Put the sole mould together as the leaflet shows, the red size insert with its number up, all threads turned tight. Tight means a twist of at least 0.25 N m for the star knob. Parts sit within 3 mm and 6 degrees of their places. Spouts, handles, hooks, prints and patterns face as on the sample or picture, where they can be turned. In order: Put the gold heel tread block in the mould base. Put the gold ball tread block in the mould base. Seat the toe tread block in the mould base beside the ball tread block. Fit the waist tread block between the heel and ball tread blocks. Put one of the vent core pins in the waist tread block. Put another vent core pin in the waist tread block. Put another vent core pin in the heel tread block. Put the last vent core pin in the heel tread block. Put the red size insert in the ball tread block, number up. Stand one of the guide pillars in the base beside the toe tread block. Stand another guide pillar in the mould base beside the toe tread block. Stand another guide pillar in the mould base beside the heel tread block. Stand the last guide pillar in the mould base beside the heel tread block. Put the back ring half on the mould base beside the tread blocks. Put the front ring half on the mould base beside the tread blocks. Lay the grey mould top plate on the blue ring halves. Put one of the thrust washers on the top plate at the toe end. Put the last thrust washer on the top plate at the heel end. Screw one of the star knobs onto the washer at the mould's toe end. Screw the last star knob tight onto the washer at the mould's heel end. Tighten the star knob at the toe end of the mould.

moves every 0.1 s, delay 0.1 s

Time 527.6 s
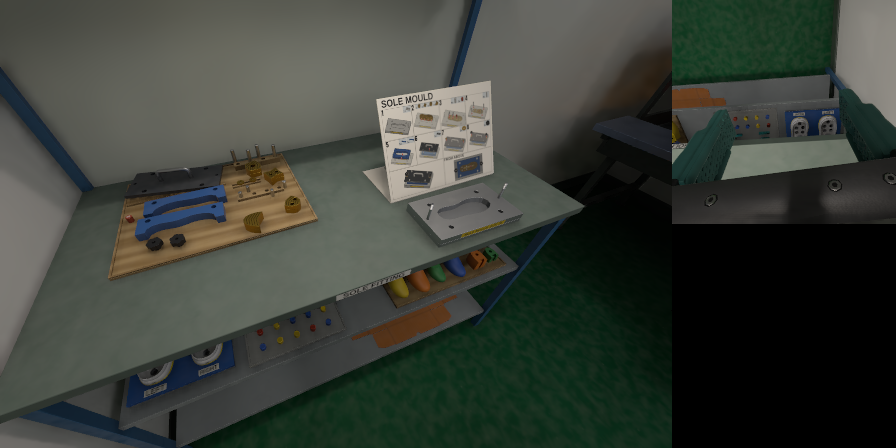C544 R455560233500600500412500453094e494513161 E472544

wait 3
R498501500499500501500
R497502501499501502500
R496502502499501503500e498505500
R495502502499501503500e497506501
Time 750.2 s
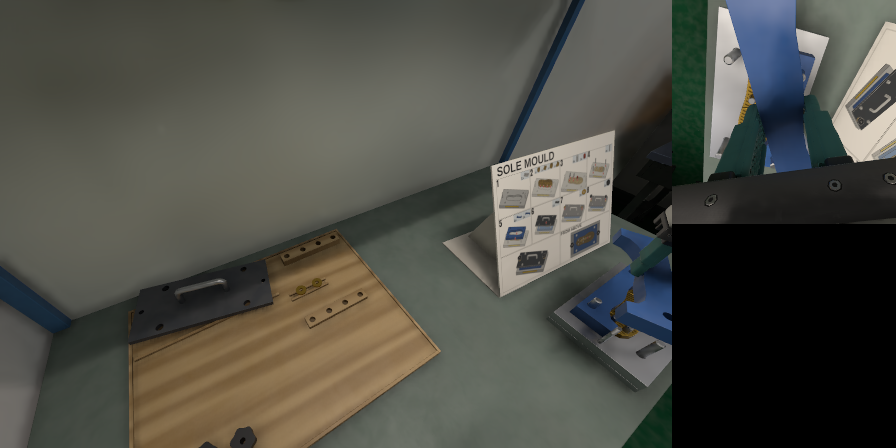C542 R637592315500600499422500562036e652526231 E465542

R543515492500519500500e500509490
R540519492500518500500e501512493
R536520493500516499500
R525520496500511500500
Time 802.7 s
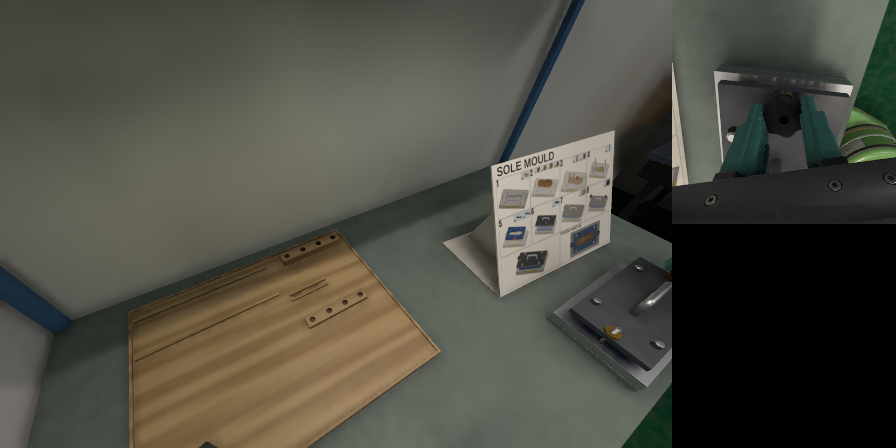C542 R683613335500600500565500424031e648532260 E465542

R499501500500556500500
R499501500500556500500
R499501500500556500500
R500501500500556500500
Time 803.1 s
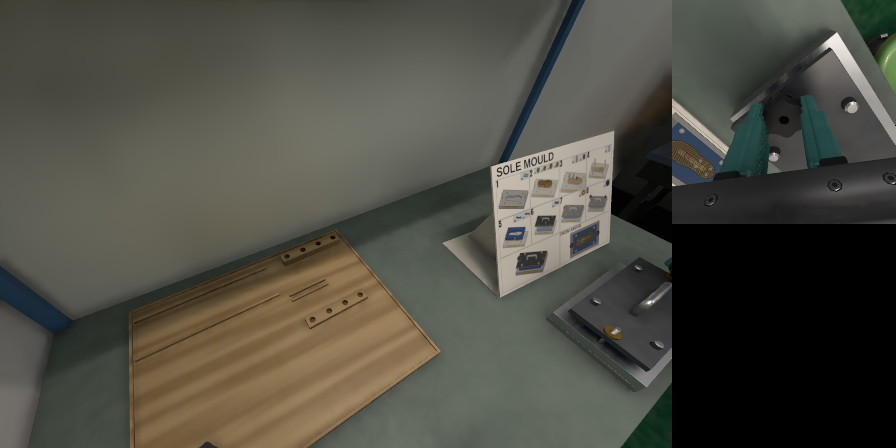C542 R683613335500600500489500401031e648532260 E465542

R500501500500556500500
R500501500500556500500
R499501500500555500500
R499501501500555500500
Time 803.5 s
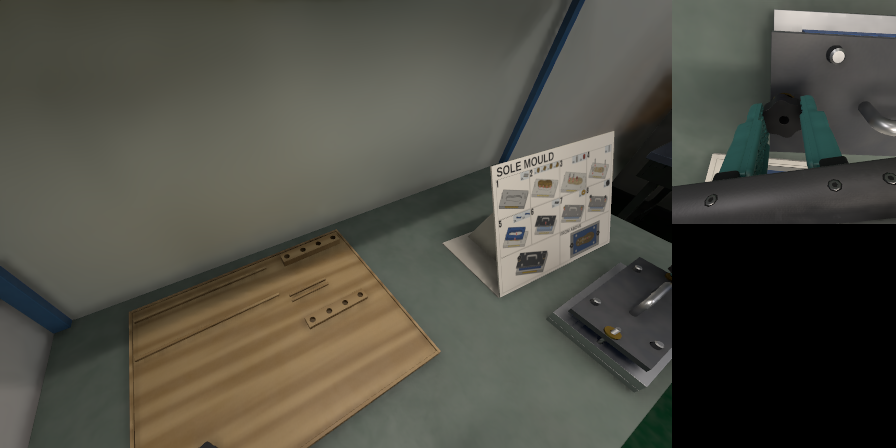C542 R683613335500600500419500441031e648532260 E465542

R500501501500556500500
R500501501500556500500
R500501501500556500500
R500501501500556500500
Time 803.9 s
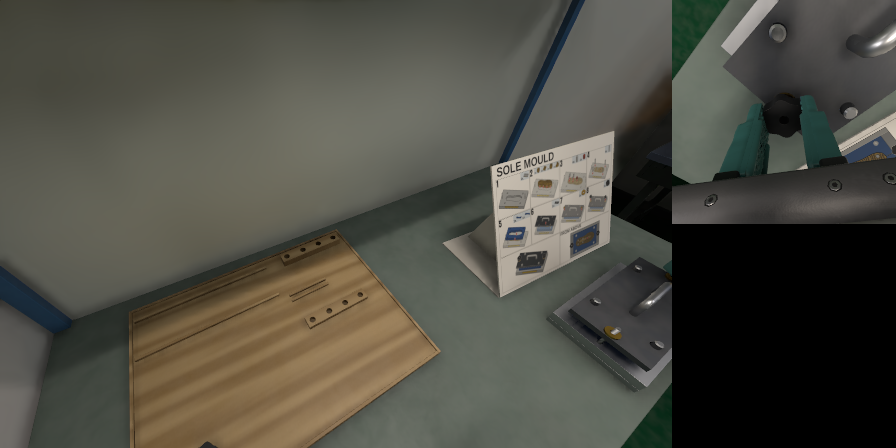C542 R683613335500600500402500519031e648533259 E465542

R500501501500556500500
R500501501500555500500
R500501500500555500500
R500501500500556500500
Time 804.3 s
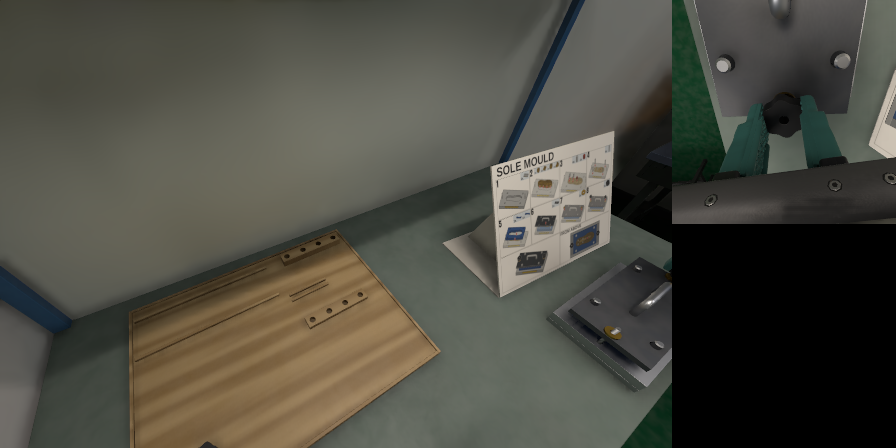C542 R683613335500600500448500585031e648534259 E465542

R500501500500556500500
R500501500500556500500
R500501500500556500500
R500501500500556500500
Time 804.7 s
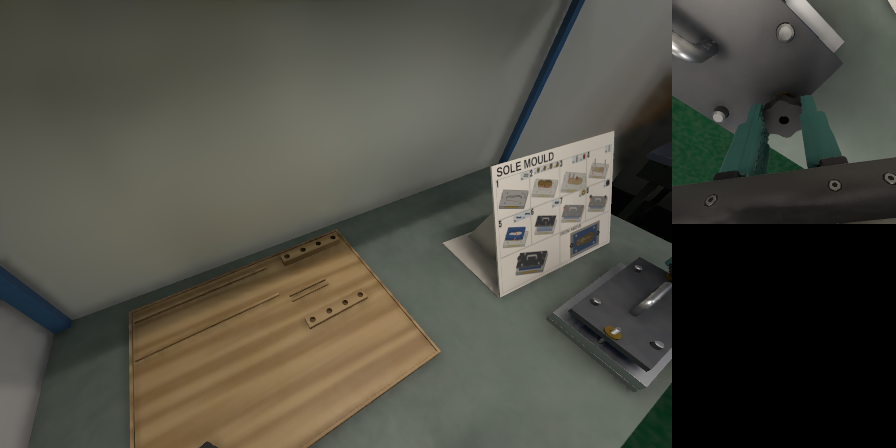C542 R683613335500600500528500596031e648535259 E465542

R500501500500556500500
R500501500500556500500
R500501500500552500513
R500501500500532500500
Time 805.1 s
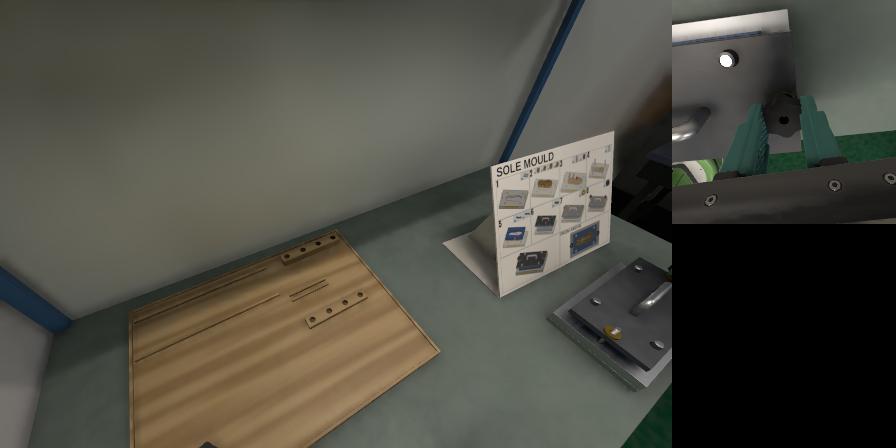C542 R683613335500600500590500545031e648536258 E465542

R500501500500512500500
hold
Re494458517
Re481423539
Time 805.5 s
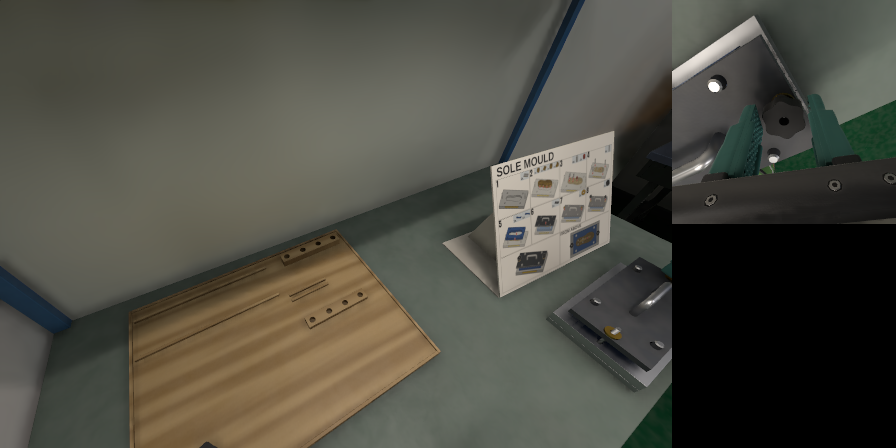C542 R683614335500600500599500517044e648537258 E465542

R503496499500496499500
R503497498501477500500
R501500498500455501500
R499500499500443500500e505509492
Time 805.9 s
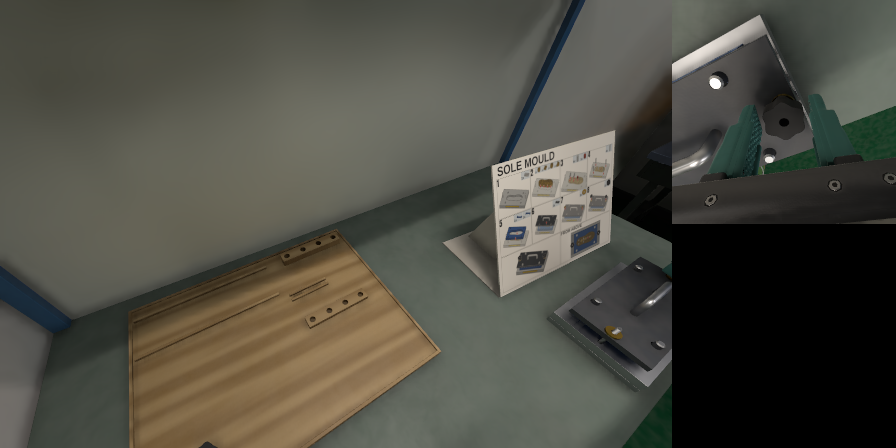C542 R683613335500600500595500531044e644518268 E465542

R499500500500441500500
R500500500500441500500e503508496
R501500500500441500500
R500500499500441500500
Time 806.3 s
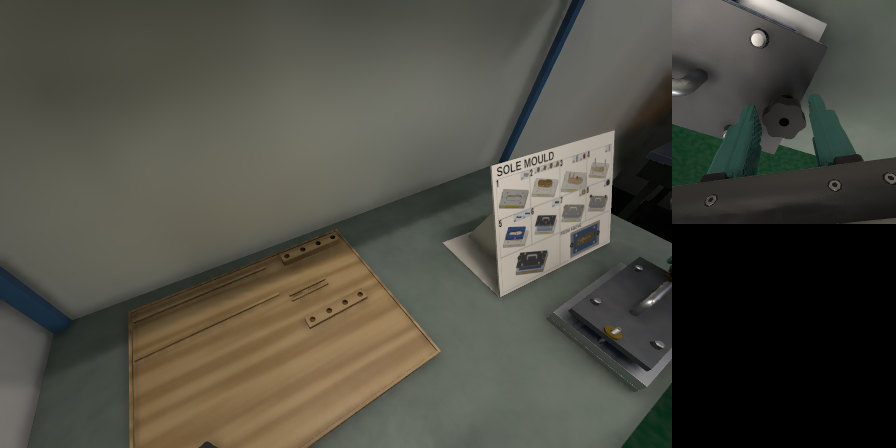C542 R683613335500600500539500592044e645522265 E465542

R500501499500442500500e502507496
R500500500500442500500
R500499500500441500500
R500500500500441500500e501505497
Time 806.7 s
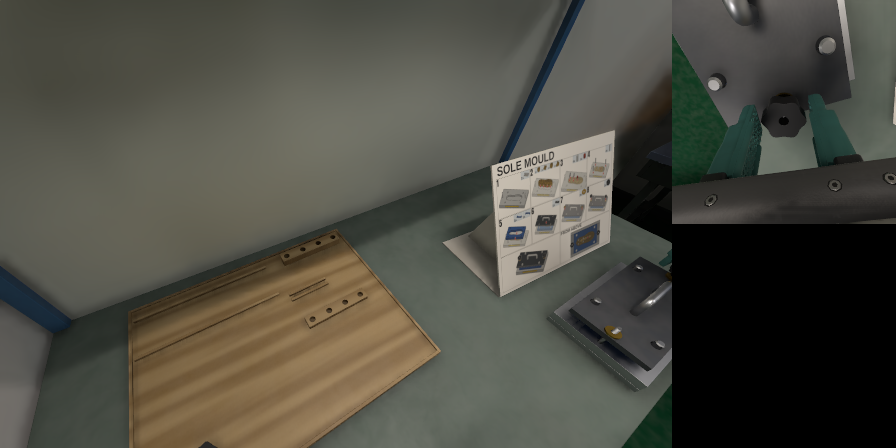C542 R683613335500600500455500589044e646525263 E465542

R500500500500441500500
R499500500500441500500
R500500499500442500500e501504498
R500499501500441499500
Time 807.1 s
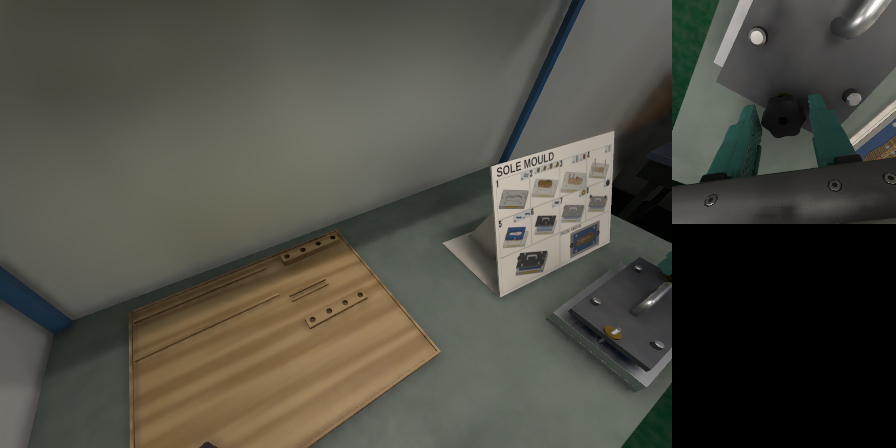C542 R683614335499600500402499522044e647529261 E465542

R500500501500441500500
R500500500500441500500e501506498
R500500499500442500500
R500499499500442500500e501502499
